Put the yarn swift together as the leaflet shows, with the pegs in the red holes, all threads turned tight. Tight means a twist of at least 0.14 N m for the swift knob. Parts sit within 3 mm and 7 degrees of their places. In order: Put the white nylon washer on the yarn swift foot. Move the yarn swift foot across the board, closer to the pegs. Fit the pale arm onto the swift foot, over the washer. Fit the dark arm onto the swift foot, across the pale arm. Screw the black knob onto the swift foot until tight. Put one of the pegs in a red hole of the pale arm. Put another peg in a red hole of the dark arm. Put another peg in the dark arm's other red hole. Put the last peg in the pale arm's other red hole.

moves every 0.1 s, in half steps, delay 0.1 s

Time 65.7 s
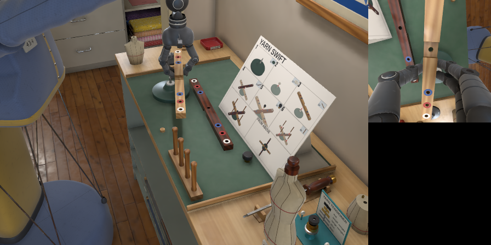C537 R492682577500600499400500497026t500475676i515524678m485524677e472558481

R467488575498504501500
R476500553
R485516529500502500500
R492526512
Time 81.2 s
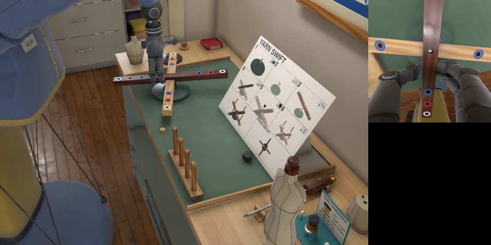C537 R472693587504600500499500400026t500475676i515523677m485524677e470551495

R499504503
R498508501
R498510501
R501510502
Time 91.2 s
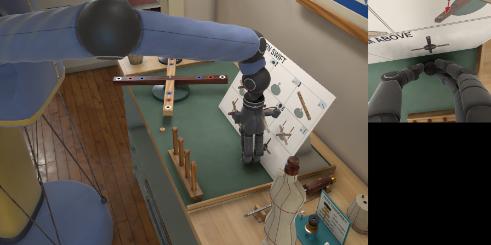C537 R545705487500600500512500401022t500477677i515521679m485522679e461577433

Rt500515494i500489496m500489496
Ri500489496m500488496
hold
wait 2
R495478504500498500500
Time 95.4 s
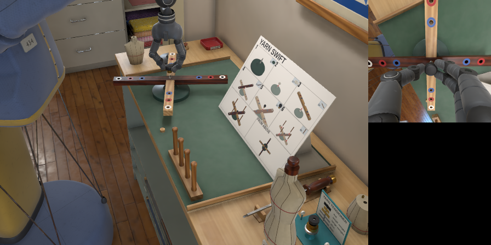C537 R482682587500600501600500491019t500479676i515520678m485522678e468548490

R499506503
R497506504
R497506504
R499504503
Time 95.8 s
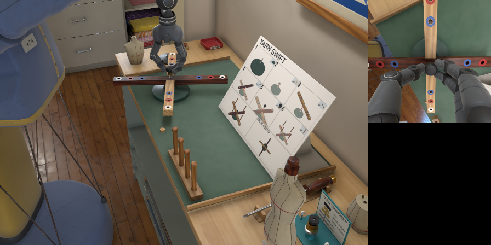C537 R482684587500600501600500491019t500479676i515520678m485522678e469549491

R499504503
R498504501
R498506501
R499504503
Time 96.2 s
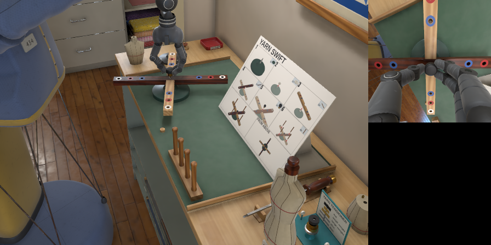C537 R482686587500600501600500491019t500479676i515520678m485522678e469550491

R497502504
hold
hold
hold
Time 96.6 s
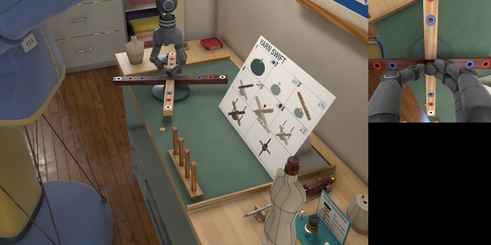C537 R482687588500600501600500491019t500479676i515520677m485521678e470551491

R499498503500522500500t500513496i500490497
R499498503500546500500
R499498503500568500500t500512496i500491497
R500498504498584501500m500489496e511522495
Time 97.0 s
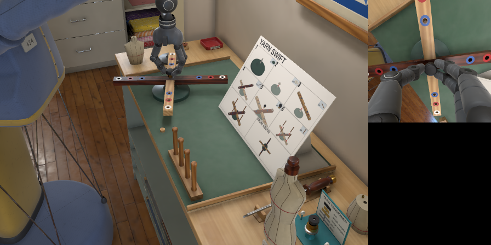C537 R482687588500600501597500475019t500478677i515520678m485521678e470552490

R500498504498590501500t500511496m500490497
R500498504499594498500i500492498
R499498503499594498500
R499498503500592500500
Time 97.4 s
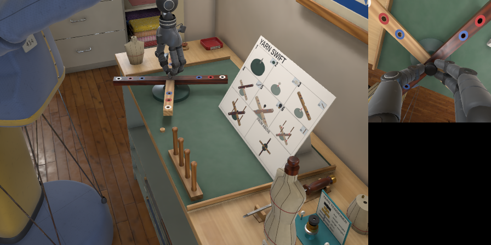C537 R483687588500600500560500420020t500478677i515520678m485521678e473557489

R501498502500592500500e510526493
R501498502500594500500
R501498502498592501500
R501498502498592501500
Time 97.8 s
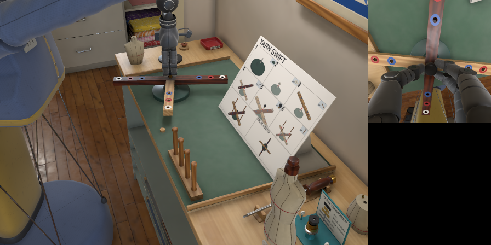C537 R483687588500600500493500400020t500478677i515520678m485521678e475563487

R501498502499594498500e509526491
R501498502499592498500
R498498501500592500500
R500500500500594500500e507526492
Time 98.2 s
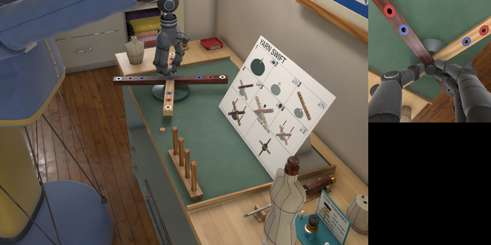C537 R484687588500600500430500428020t500478677i515520678m485521678e477569485

R500498500497592499500
R498498501497592499500
R498500501500590500500e497494499
R498498501500586500500e494480501
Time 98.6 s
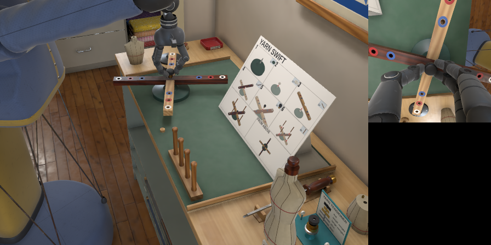C537 R484687587500600500400500491020t500478677i515520678m485521678e479574484

R498498501499588498500
R498500501500590500500e505520491
R498500501500590500500
R498498501499586498500e500500500
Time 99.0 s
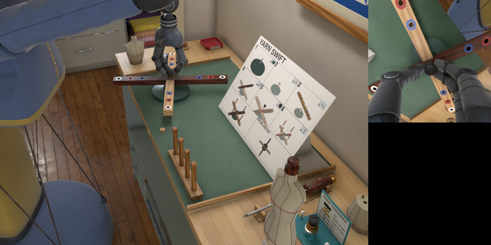C537 R483687587500600500412500548019t500478677i515520678m485521678e478573483

R496498502499588498500e495482503
R496500502500590500500e497496499
R496500502500592500500
R498498501500594500500
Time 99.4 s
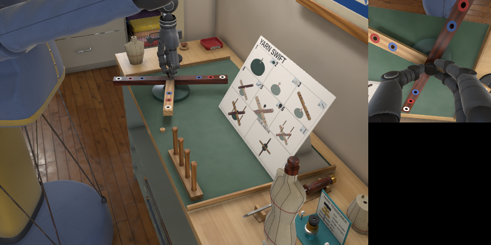C537 R483687587500600500469500595019t500478677i515520678m485521678e478572483

R496500502498590501500e503504501
R497500504498586501500e494476507
R497500503499586498500
R497500504499590498500e505516496
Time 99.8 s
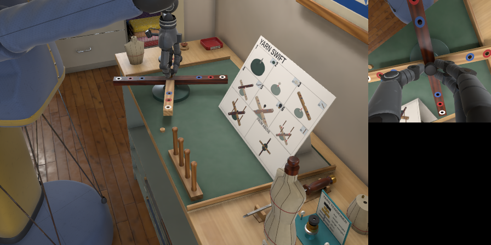C537 R483687587499600500537500593019t500478677i515520678m485521678e478572483

R499500503500586500500t500506498i500496498m500495498e501506497
R497500504500568500500t500501500i500499500m500499500e490470507
R496500502498544501500t500499500i500502500m500502500e487458510
R498498501498520501500t500498500i500503500m500503500
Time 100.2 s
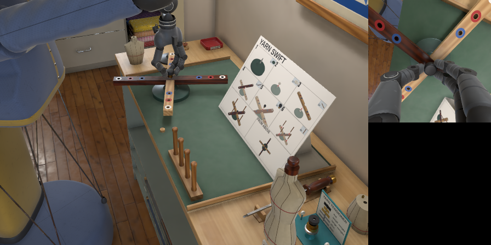C537 R482687587500600501581500559020t500477677i515520678m485521678e478571484

R498500501t500496500i500504500m500504500
Rt500493500i500508500m500507500
Ri500509500
R497496504500492500500i500505500m500503500
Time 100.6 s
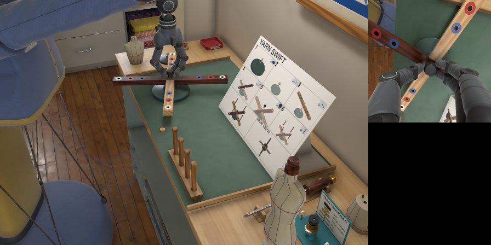C537 R482687587499600500588500547029t500473677i515524678m485526678e477568485

R497496504500472500500m500501500
R498498501500448500500e494486501
R500498500502424499500
R500498500502412499500e491478504
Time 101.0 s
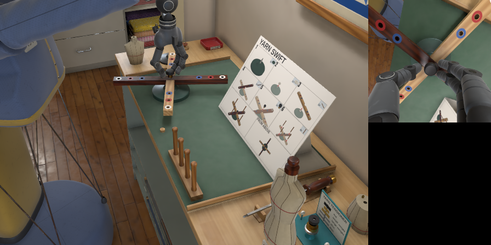C537 R482687587499600500580501560037t500469677i515530678m485529678e476566485

R500498500500408500500
R501498502500404500500e491476509
R501498502500404500500
R501498502500404500500e490476511
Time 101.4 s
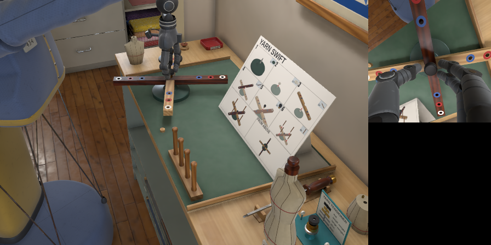C537 R483687587500600500517500598037t500469677i515529678m485529678e474561487

R503498501500406500500
R502496504502406499500e488474508
R501498502502404499500
R499498503500404500500e489474514
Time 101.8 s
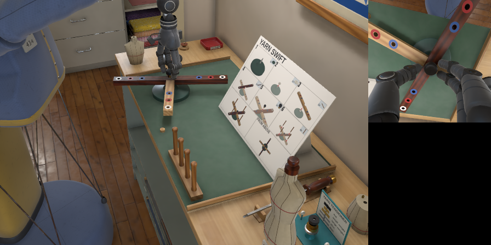C537 R483687587500600500448500585037t500469677i515529678m485529678e471555489

R500500504500406500500
R501496506500404500500e486474518
R499498503500404500500
R498498505500406500500e486474518
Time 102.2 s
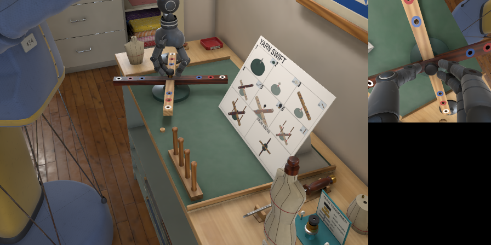C537 R484687587500600500404500529037t500469677i515529678m485529678e468548493

R497498504500404500500
R498498505500404500500e486474518
R497498504501404502500
R497498504501406502500e484474518
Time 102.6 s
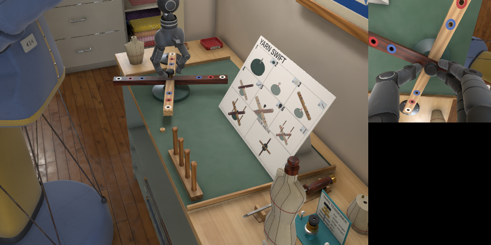C537 R484687588500600500410500457037t500469677i515529678m485529678e465542497

R497498504502406499500
R495496504502406499500e482474524
R497496504500406500500
R497498504500404500500
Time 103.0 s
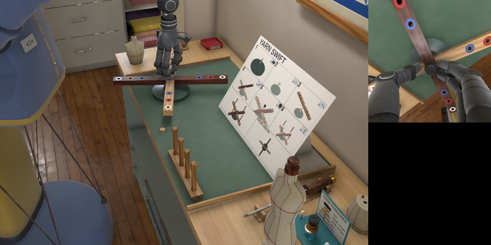C537 R483687588500600500460500408037t500469677i515529678m485529678e461536502

R496500502500406500500e481476525
R496498502500406500500t500506500i500495500m500495500
R496496502500406500500e479474525
R494498501501412502500t500506500i500495500m500495500
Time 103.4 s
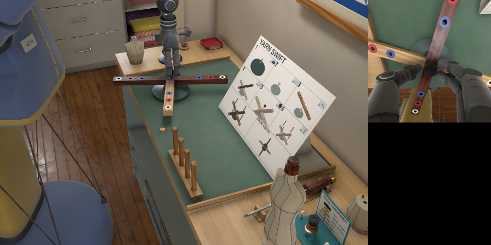C537 R483687588500600499531499405036t500470677i515529678m485528678e456530508

R496498500501428502500t500506500i500495500m500495500
R498498501500452500500t500506500i500495500m500495500
R498498501500478500500t500506500i500495500m500501500e493494510
Rt500500499i500495500m500501500
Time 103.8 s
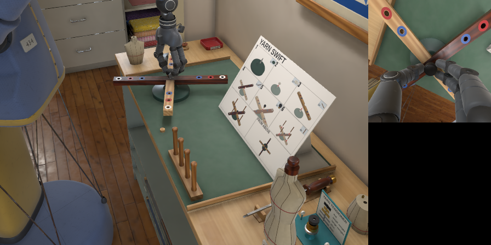C537 R483687588500600499575500434023t500477677i515522678m485523678e452526512

Rt500505498i500498499m500496499
Rt500509497i500495498m500492498
Rt500511496i500494497m500491497
Rm500493498
R499498503500516500500
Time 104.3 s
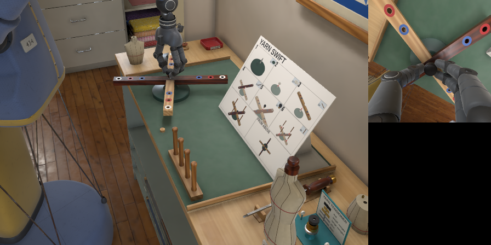C537 R483687588500600500577500436021t500478677i515521678m485522678e452525513

R499498503500538500500m500493498
R499498503499562498500t500509497
R501498502499584498500e523526478
R501498502500592500500t500510496i500493498m500492497
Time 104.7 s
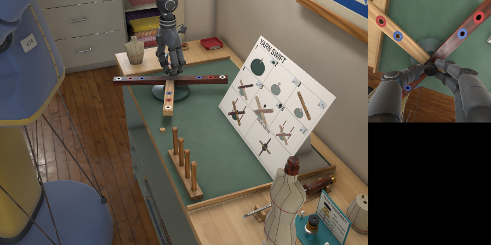C537 R483687588500600500557500418020t500478677i515521678m485522678e454527510

R501498502500592500500t500512496m500491497e524530476
R501498502500592500500t500513496i500492498m500490497
R501498502499594498500
R501498502497594499500e523530478
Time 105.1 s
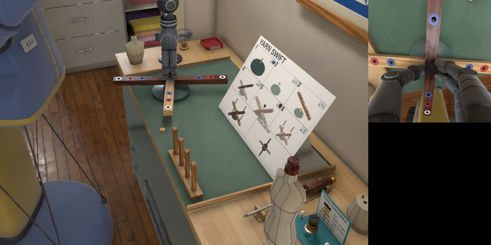C537 R483687588499600500490500400020t500479677i515521678m485522678e459533504

R501498502498592501500t500512495
R498498501500592500500e520530477
R498498501500594500500
R498498501499592498500e518530481
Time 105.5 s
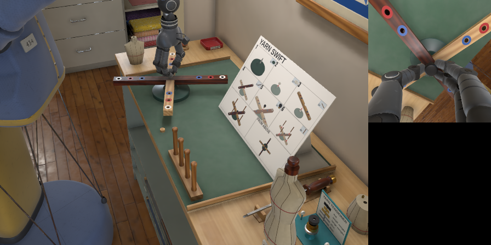C537 R484687588499600500434500425020t500479677i515521678m485523678e463540499

R498498501499592498500
R498498501500592500500e518530481
R498498501500592500500
R498498501498594501500
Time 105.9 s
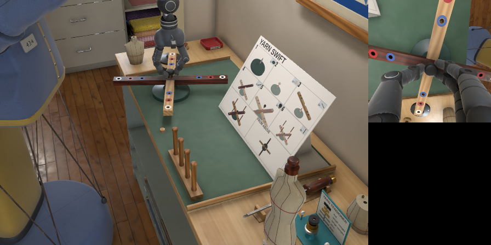C537 R484687587500600501400500494020t500479677i515521678m485522678e467546494

R498498501498594501500e516532486
R496498502499594498500
R496498502499592498500e513528485
R496498502500592500500
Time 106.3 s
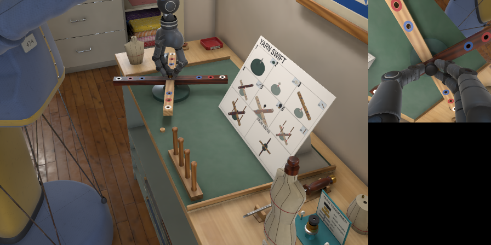C537 R483687587500600500421500561020t500479677i515521678m485522678e470552490

R497498504500594500500e514530487
R497498504499594498500
R497498504497594499500e513528494
R497498504498592501500
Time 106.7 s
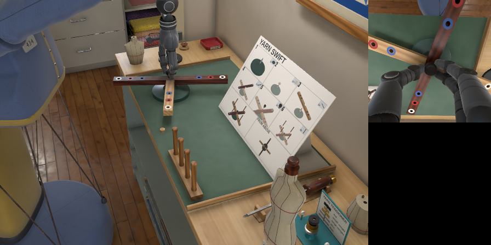C537 R483687587500600501479499598020t500479677i515521678m485522678e473558487

R497498504500592500500e511526490
R497498504499592498500
R497498504499592498500t500511496i500493497m500492497
R499498503500578500500t500504499i500497499m500497499e507522492
